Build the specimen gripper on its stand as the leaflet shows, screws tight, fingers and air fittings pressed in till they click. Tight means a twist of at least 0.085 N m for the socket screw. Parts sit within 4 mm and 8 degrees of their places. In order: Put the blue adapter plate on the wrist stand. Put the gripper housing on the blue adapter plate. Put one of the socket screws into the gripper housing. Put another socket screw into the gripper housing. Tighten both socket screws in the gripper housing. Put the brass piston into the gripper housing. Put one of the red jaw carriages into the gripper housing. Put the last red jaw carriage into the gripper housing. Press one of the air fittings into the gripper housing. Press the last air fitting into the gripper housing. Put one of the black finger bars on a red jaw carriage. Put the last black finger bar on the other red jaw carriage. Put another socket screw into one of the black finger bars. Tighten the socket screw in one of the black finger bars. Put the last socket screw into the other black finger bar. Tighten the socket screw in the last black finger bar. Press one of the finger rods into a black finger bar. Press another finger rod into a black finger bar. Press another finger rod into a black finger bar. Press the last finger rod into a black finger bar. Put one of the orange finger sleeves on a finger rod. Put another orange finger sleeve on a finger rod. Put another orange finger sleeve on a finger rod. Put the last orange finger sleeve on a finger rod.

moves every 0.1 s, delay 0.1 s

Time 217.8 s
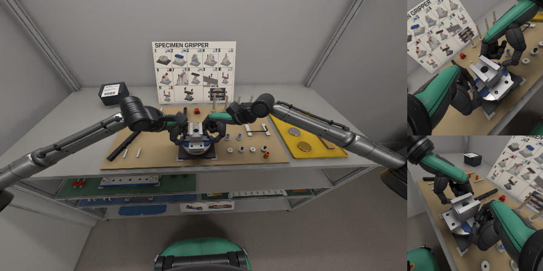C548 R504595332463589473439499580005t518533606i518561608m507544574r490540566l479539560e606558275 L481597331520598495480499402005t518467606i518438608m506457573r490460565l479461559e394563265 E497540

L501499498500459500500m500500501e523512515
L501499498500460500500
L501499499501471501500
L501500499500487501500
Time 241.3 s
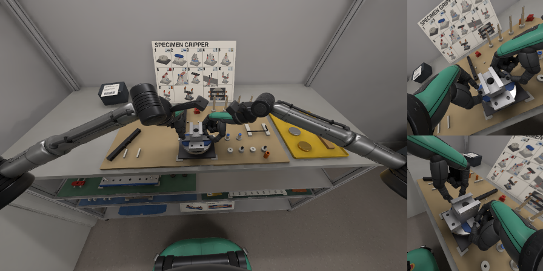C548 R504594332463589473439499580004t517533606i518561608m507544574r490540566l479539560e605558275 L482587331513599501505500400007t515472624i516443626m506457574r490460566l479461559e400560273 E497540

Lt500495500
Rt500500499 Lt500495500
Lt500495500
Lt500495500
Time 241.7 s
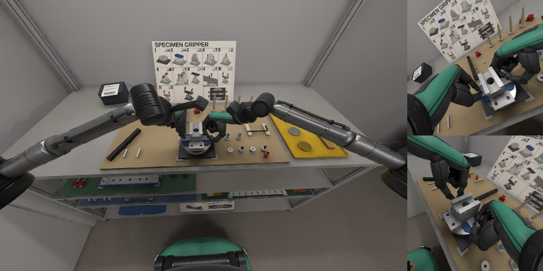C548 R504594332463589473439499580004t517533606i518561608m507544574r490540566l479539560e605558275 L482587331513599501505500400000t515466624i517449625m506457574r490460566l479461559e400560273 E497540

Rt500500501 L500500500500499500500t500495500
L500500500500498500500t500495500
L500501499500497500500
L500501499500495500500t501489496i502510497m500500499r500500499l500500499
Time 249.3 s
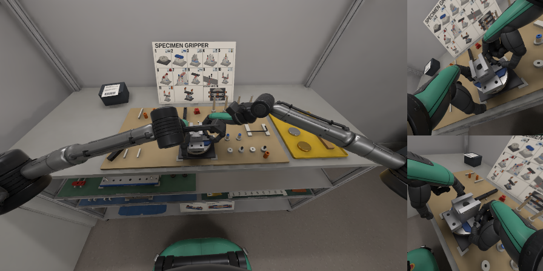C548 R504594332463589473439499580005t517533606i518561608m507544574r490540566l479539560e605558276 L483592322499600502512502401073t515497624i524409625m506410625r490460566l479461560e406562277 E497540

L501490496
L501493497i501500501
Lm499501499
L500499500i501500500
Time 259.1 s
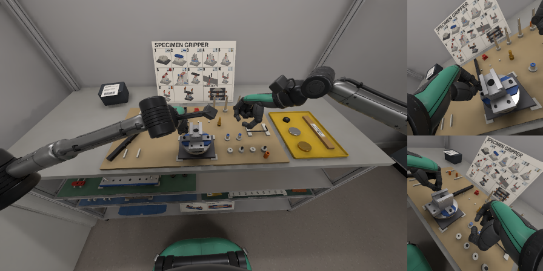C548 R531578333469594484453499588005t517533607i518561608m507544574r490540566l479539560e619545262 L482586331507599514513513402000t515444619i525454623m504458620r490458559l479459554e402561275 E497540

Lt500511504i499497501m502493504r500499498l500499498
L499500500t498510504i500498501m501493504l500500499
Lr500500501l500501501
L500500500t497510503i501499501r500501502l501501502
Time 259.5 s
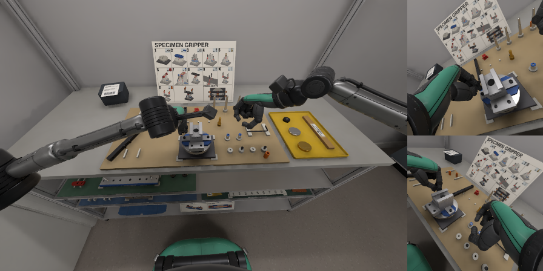C548 R531578333469594484453499588005t517533607i518561608m507544574r490540566l479539560e619545262 L482586332507599514514513402000t516445619i525451625m505458620r490457556l478458551e402561275 E497540

Lm500493505r500501503l501501503
Lt496510502i501499500r500501502
Lt496510502m500492505r500501502
Lt496508502i502498501m499496503l500500501
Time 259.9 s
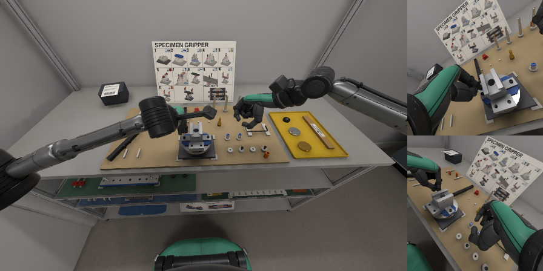C548 R531578333469594484453499588005t517533607i518561608m507544574r490540566l479539560e619546262 L482586332507599514514513402000t516446619i526451625m505459620r490458559l479460554e402561275 E497540

Lt496508501i503492502m498495503
Lt495521505i503477504m498500494r500500501
Lt493542506i501461503m498502479r500500502l501500501
Lt494556504i497453499m498499462r500501503l501501502
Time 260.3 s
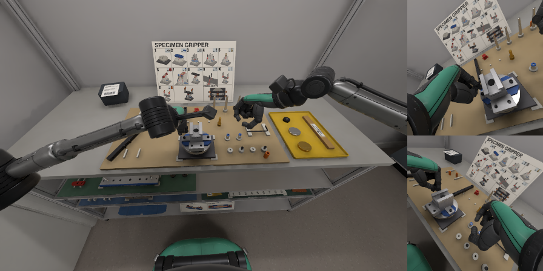C548 R531578333469594484453499588005t517533607i518561608m507544574r490540566l479539560e619546262 L482586332507599514514513402000t516450618i527446627m505461618r490459561l478460555e402561275 E497540

Lt494546499i494464496m500494467r500502503l501502503
Lt502528496i495478495m501493483r500501503l500501503
Li497489497m501496495
Lt503505499i496493497m501498498
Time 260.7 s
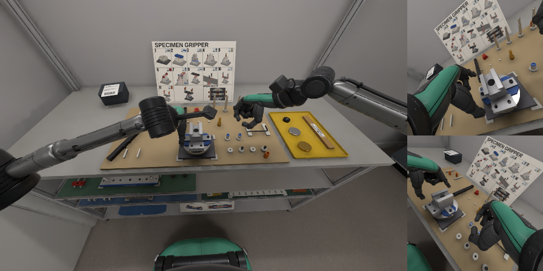C548 R531578333469594484453499588005t517533607i518561608m507544574r490540566l479539560e619546262 L482586332507599514514513402063t510507622i522401626m503458577r490460564l479462558e402561275 E497540

Lt502501501i495495498r500500501l500500501
hold
Lt501487502i497504501m501500499
Lt501488502i499504501
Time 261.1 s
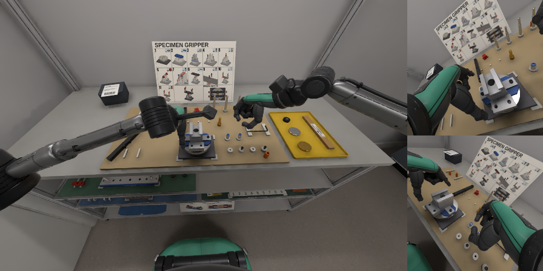C548 R531578333469594484453499588005t517533607i518561608m507544574r490540566l479539560e619546262 L482586332507599514514513402072t513512622i517396624m504456576r490460566l478461559e402561275 E497540

L500500500500499500500t501491501i499504501m501500499
Lt501493500i500503500m501500500
L500501500500498500500t501494500i499501499m501500500
L500501499500496500500t501494501i499499499
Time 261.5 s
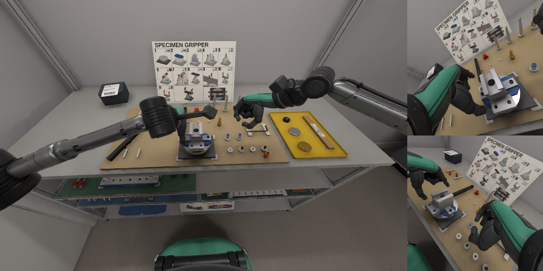C548 R531578333469594484453499588005t517533607i518561608m507544574r490540566l479539560e619546262 L482586332507599514514513402054t514499624i516404627m505456575r490460566l478461559e402561275 E497540

L500501499500495500500t500494500i499497498
L500502500500495500500t500494500
L500502500500494500500t500496500i500495498
L500502500500493500500t500496500i500491498
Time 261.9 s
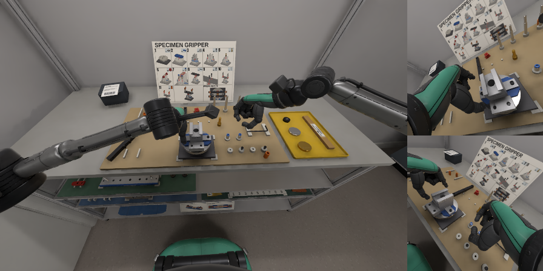C548 R531578333469594484453499588005t517533607i518561608m507544574r490540566l479539560e619546262 L482587332506599515521513403045t515491624i515407627m506456575r490460566l478461559e404562276 E497540

L500502500500492500500t500496500
L500502500500492500500
L501502499500493500500t500497500
L500502499500494500500t500497500
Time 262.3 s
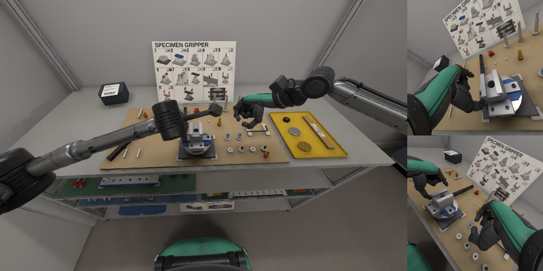C548 R531578333469594484453499588005t517533607i518561608m507544574r490540566l479539560e619546262 L482588332504599515532513406044t515487624i515399625m506456575r490460566l478461559e408563277 E497540

L500502500500494500500
L500502500500495500500t500498500
L500501500500497500500t500498500
L500500500500498500500
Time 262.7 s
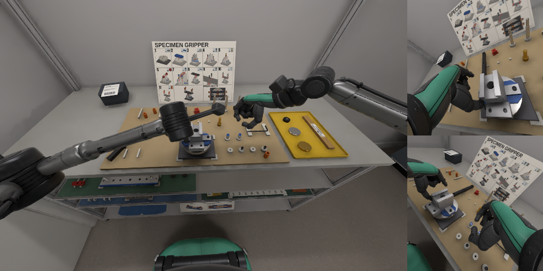C548 R531578333469594484453499588005t517533607i518561608m507544574r490540566l479539560e619546262 L482589332503599516540513409042t515484624i515399625m506456575r490460566l478461559e410564279 E497540

L500500500500498500500
Lt500499500
Lt500499500
Lt500504500
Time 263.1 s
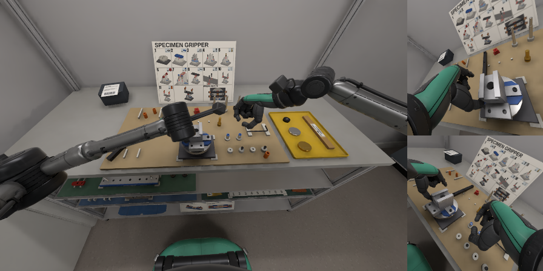C548 R531578333469594484453499588005t517533607i518561608m507544574r490540566l479539560e619546262 L482589332503599516542513410040t515483624i515399625m506456575r490460566l478461559e411565279 E497540

Lt500497500i500507502m500500499r500500499
Lt500503500i499500500r500499500
Lt500499500i500502500
Lt500499500i500500499r500500501
Lt500499500i500502499m500500501
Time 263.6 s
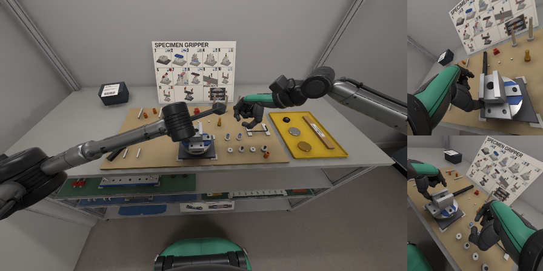C548 R531578333469594484453499588005t517533607i518561608m507544574r490540566l479539560e619546262 L482589332503599516542513410040t515484624i515402626m506456574r490459566l478461560e411565279 E497540

Lt500499500i500503500
Lt500499500i500505500
Li500505500
Li500504500
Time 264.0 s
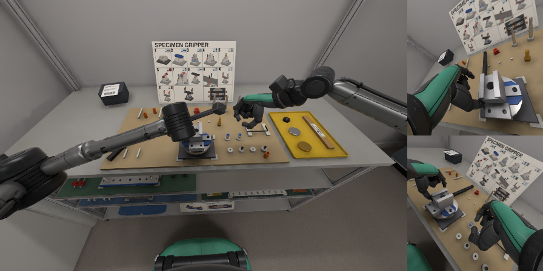C548 R531578333469594484453499588005t517533607i518561608m507544574r490540566l479539560e619546262 L482589332503599516542513410036t515482624i515407626m506456575r490460566l478461560e411565279 E497540

Lt500499500i500504500
Li500505500
Lt500498500
Li500505500
Lt500498500i500505500
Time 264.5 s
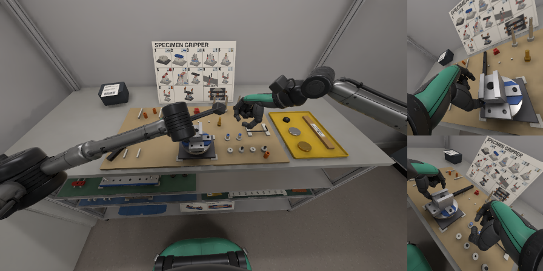C548 R531578333469594484453499588005t517533607i518561608m507544574r490540566l479539560e619546262 L482589332503599516542513410031t515481624i515413625m506456575r490460566l478461560e411565279 E497540

Lt500498500i500505500
Lt500497500i500505500
Lt500497500i500505500
Lt500497500i500505500
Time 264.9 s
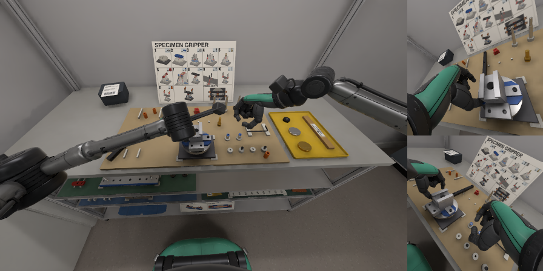C548 R531578333469594484453499588005t517533607i518561608m507544574r490540566l479539560e619546262 L482589332503599516542513410026t515479624i515420625m506456575r490460566l478461560e411565279 E497540

Lt500497500i500505500
Lt500497500i500505500
Lt500496500i500505500
Lt500496500i500505500
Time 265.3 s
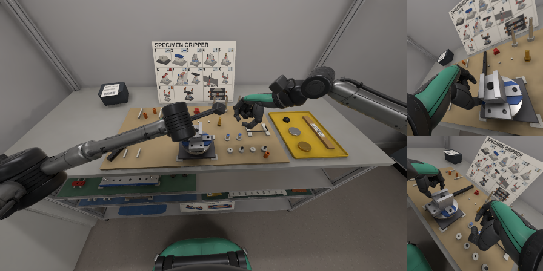C548 R531578333469594484453499588005t517533607i518561608m507544574r490540566l479539560e619546262 L482589332503599516542513410019t515475624i515426625m506457575r490460566l478461560e411565279 E497540

Lt500496500i500505500
Lt500496500i500505500
Lt500496500i500506500
Lt500496500i500506500
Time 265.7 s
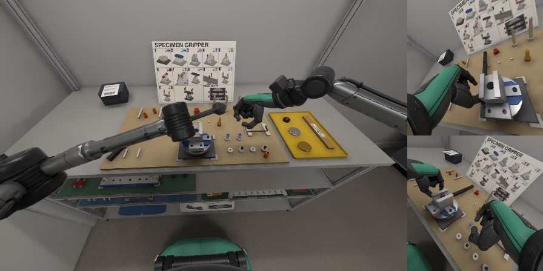C548 R531578333469594484453499588005t517533607i518561608m507544574r490540566l479539560e619546262 L482589332503599516542513410012t515470624i515431626m506457575r490460566l478461560e411565279 E497540

Lt500496500i500506500
Lt499496500i500506500
Lt499496500i500506500
Lt500495500i501506500
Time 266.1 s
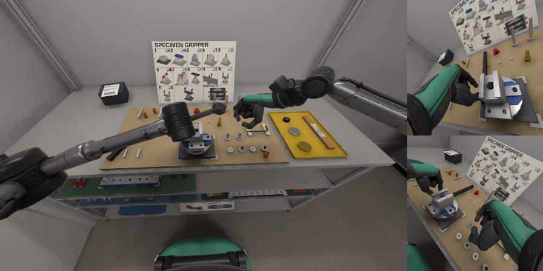C548 R531578333469594484453499588005t517533607i518561608m507544574r490540566l479539560e619546262 L482589332503599516542513410003t515465625i516439626m506457575r490460566l478461560e411565279 E497540

Lt500495500i501506500
Lt500503500i500500499
L500499499500504501500t500510500i499491500e495495500
L500499499500507501500t500504500i499494500
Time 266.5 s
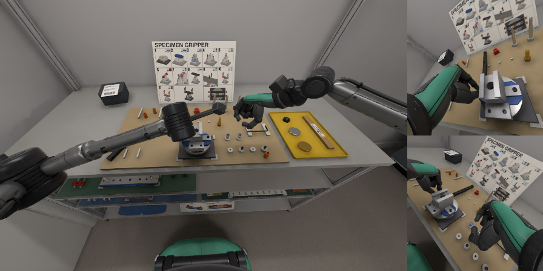C548 R531578333469594484453499588005t517533607i518561608m507544574r490540566l479539560e619546262 L482589332503599516542513410000t515461625i516445626m506456575r490460566l478461560e411565279 E497540

L500499499500505500500t500494500i500504500
Lt500493500i500506500
L500499500500501500500t500493500i501506500
Lt500495500i501506500
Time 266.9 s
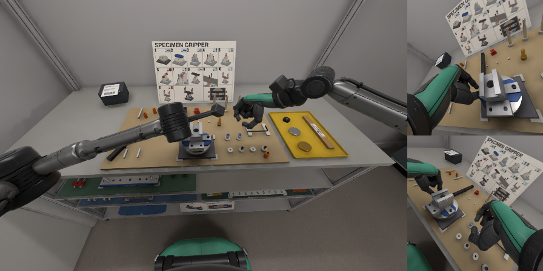C548 R531577333469594484453499588005t517533607i518561608m507544574r490540566l479539560e620545262 L482589331503599515536513408000t515462625i516444626m506456575r490460566l478461560e409563278 E497540

Lt501491497i502509497m500500499r500500499
Lt502480492i503520492m500500497r500500497l501499498
Lt503474488i505524488l501499497
Lt501484494i501516494m500500497r500500497
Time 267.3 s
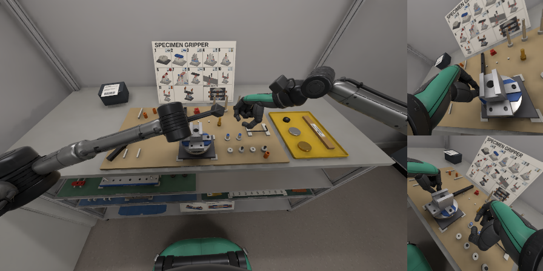C548 R531578333469594484453499588005t517533607i518561608m507544574r490540566l479539560e619545262 L482589331503599515535513407000t515457624i518448626m506456574r490460565l479461559e409563278 E497540

Lt501494498i499506498m500500497r500500497l501500497
Lt502498499i501502499m500500497r500500497
R499500500 L500499500m500500497r500500497l500500498
R492503499500499499500 L498490500m500500497r500499498
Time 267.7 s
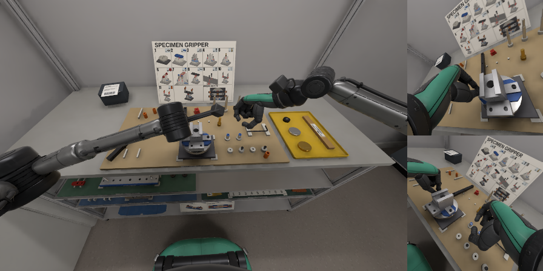C548 R531578333469594484453499588005t517533607i518561608m507544574r490540566l479539560e619545262 L482589331503599515535513407000t514458624i517447626m506456570r490460561l479460555e409563278 E497540

R482508499501497498500 L495480499l500499499
R469513499501495498500e485509521 L481473499m501500500l500499500
R459518498501494497500e480512526 L467472499500501500500m500500501r500499500
R454519498502494497500 L463479499498508496500m500500501r500499501l500500501
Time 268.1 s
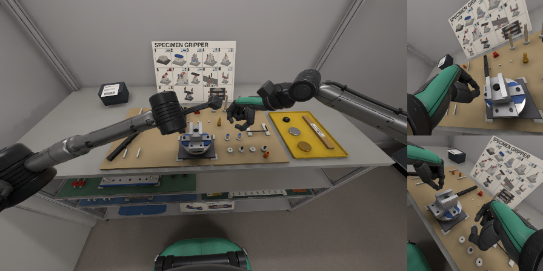C548 R524581333472594484449499586005t517533607i518561608m507544574r490540566l479539560e616548267 L478582331503599516535514407000t514458624i517447626m506456567r490459560l479460554e406561278 E497540

R456519498502494497500 L466489499496516492500
R468518498502495498500 L469496498495522490500
R483516499 L470498498495524489500
R494510499501499500500 L471499499495524489500
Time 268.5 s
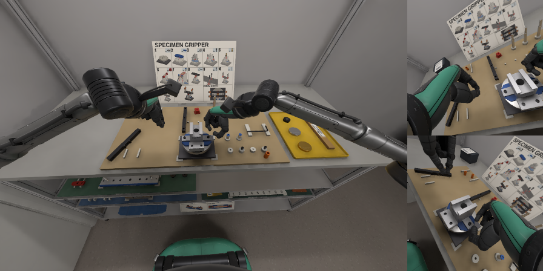C548 R507589332477596484441500581005t517533607i518561608m507544574r490540566l479539560e606554277 L464576330515598509516507402000t514458624i517447626m506456568r490458560l479460555e389555263 E497540

L472500500496523489500t501497498e474479459
L476500501497518490500
R500500500 L482499501498512493500i501503499
L491500500499506496500t501497499
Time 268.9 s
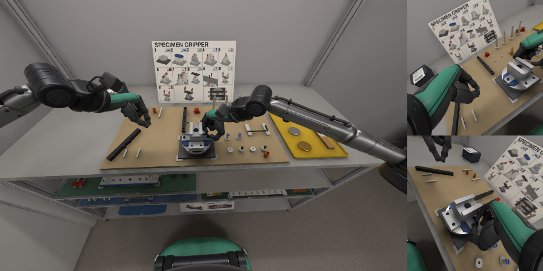C548 R505592332477596484441499580005t517533607i518561608m507544574r490540566l479539560e604556278 L453575330530595496485501401000t514458623i517447625m506456568r490458560l479460555e377548246 E497540

hold
hold
L500500500
hold
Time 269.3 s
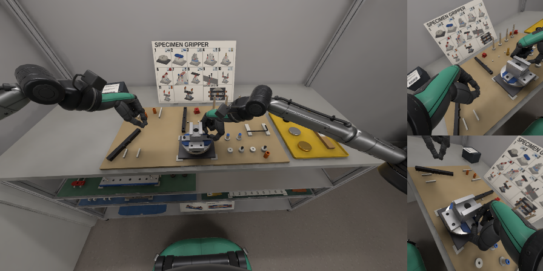C548 R505592332477596484441499581005t517533607i518561608m507544574r490540566l479539560e604556278 L451575330533594494480501402000t514458623i518447625m506456568r490458560l479460555e376547244 E497540

Lt501498499i500500501
Lt500508502i498487503m500500501
Lt499527504i497470503m500500503r500501501l500500501
Lt500541503i498457499m500500505r499500502l500500502
Lt501541499i499461495m500500502r499500503
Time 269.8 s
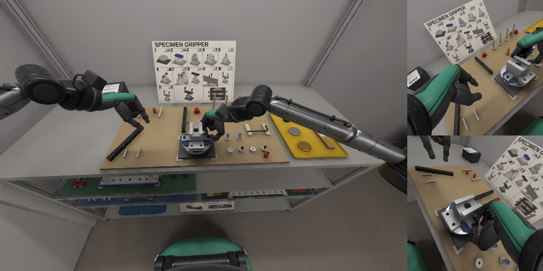C548 R505592332477596484441499581005t517533607i518561608m507544574r490540566l479539560e604556278 L451575330533594494480501402019t514475627i515426629m506456570r490459561l478460555e376547244 E497540

Lt501529496m500500502r500500503l500500502
Lt501517496m500500502r500500502
Lt500508498r500500502l500500501
Ll500500501
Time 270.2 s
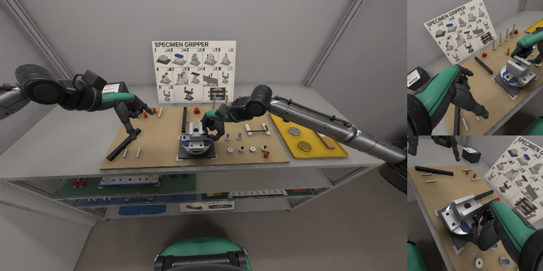C548 R505592332477596484441499581005t517533607i518561608m507544574r490540566l479539560e604556278 L451575330533594494480501402071t515511623i515394624m506456573r490459564l478460558e376547244 E497540

R500500500 Lt500494501i500504501m500500501r500501502l501501502
R500502500 Lt500488502i500510502r500501501
R500504500 Lt500485500i500511501
R500505500 Lt500487495i500513496
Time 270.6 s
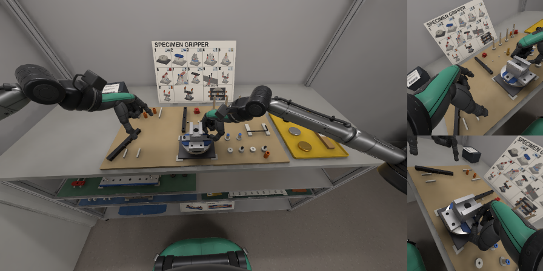C548 R505592332477596484441499580005t517533607i518561608m507544574r490540566l479539560e604556278 L451575330533594494480501402060t515504624i515402625m506456574r490460566l479461560e376547244 E497540

R500504500 Lt500489490i500511491
R500503500 Lt501488484i501512484
R500502500t500505500i500495500 Lt501490487i501511487
R499501501 Lt501488492i501511492
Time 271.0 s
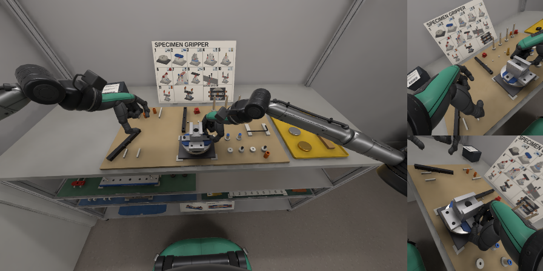C548 R505594332477596484441499580004t517533607i518561608m507544574r490540566l479539560e604557278 L451575330533594494480501402034t516487612i516420612m506456574r490460566l479461560e376547244 E497540

Ri500495500 Lt501490497i501510497
Rt500499500i500495500 Lt501489499i501510499
Rt501500498i501497498r500500499 Lt501492500i502511500
Rt502510492i503489492m500500498r500500497l500501498 Li501505500
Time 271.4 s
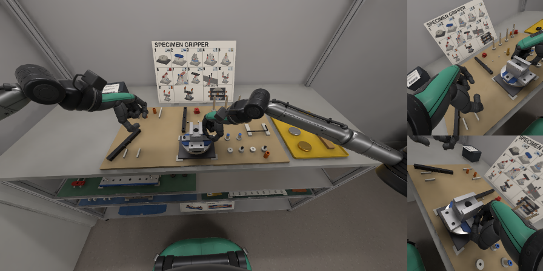C548 R505594332477596484441499581000t517536607i518556609m507544574r490540566l479539560e604557278 L451575330533594494480501402014t517474606i517433607m506456574r490460566l479461560e376547244 E497540

R500500500t503519487i504482486m500500497l501500497 Lt500497500i500505500
Rt503522485i505480484m500500497r500500497l501500497 Lt500500499i500502499
Rt503523485i505478484m500500497r500500497l501500497 Lt500497497i502510496m500500498r500500498l500500498
Rt503524484m500500497r500500497 Lt500499500i500501500m499500500r501500500l500501500
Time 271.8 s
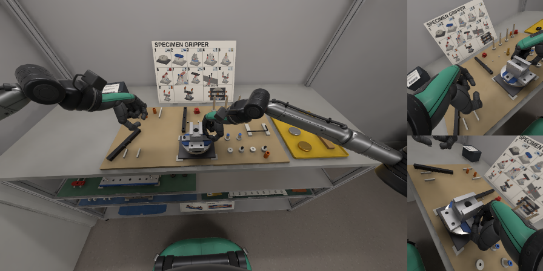C548 R505594332477596484441499580000t518536606i519556608m507544571r490540563l479539557e604557278 L451575330533594494480501402008t517470606i518439607m506456574r490460566l479461560e376547244 E497540

Ri505478483m500500497r500500497l500500498 Lt500498500i500501500m500500501r501500500l500501500
Rm500500497r500500497l500500498 Lt501490497i501506498m500500498r500500498l500500499
Lt500499500i499498501m501500500r499500500l500499500
Ri505478481m500500497r500501498l500501498 Lt500501501i499496502m500500501
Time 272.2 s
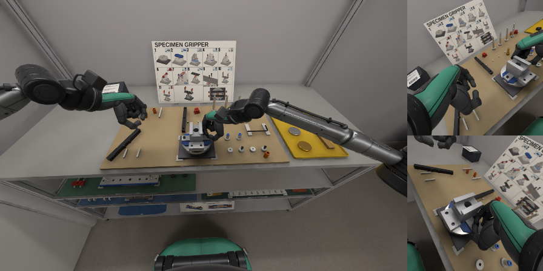C548 R505594332477596484441499580000t518537606i519555609m507544567r491540559l479539554e604557278 L451575330533594494480501402000t518463604i519445605m506457573r491460565l478461558e376547244 E497540

hold
Rm500500497r499501498 Lr500500501
hold
Rm500501498r499501499l500501499
hold
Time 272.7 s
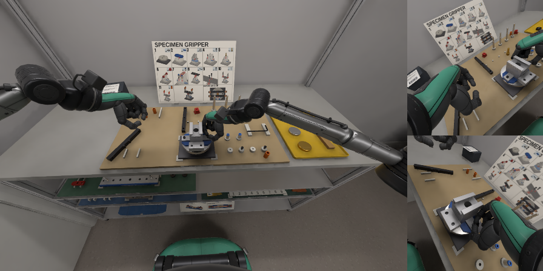C548 R505594332477596484441499580000t518537606i519555609m507544563r490541557l478541552e604557278 L451575330533594494480501402004t518466606i518439608m506457575r490460566l478461559e376547244 E497540

hold
Rt503523484r500502499l500501499
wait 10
Rt503522485
hold
hold
R500501499500508500500
R500501499500515500500
R500501499500511500500
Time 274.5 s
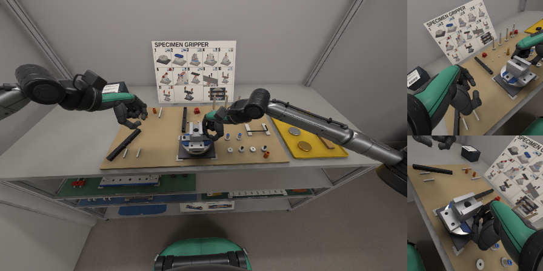C548 R505594332477596485444499583000t517537606i519555609m507545562r490543556l478542551e604557278 L451575330533594494480501402004t518466606i518439608m506457575r490460566l478461559e376547244 E497540

Ri506477480
R500501500500501499500
hold
hold
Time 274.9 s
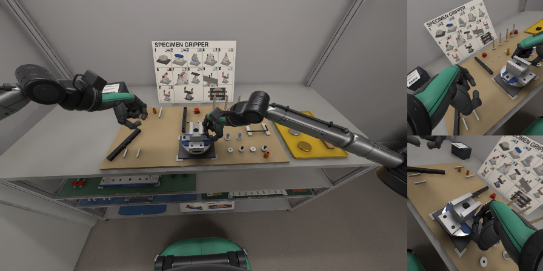C548 R505594332475596488452499588000t517537606i518555609m507545562r490543556l478542551e604557277 L451575330533594494480501402004t518466606i518439608m506457575r490460566l478461559e376547244 E497540

R500501500500508500500
R500501499500515500500
R500501500500511500500
R500501500
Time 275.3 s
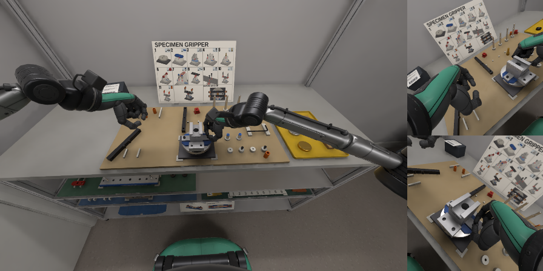C548 R505594332474596490462499592000t517537606i518556609m507545562r490543556l478542551e604558277 L451575330533594494480501402004t518466606i518439608m506457575r490460566l478461559e376547244 E497540

hold
R500501500500501500500
hold
hold
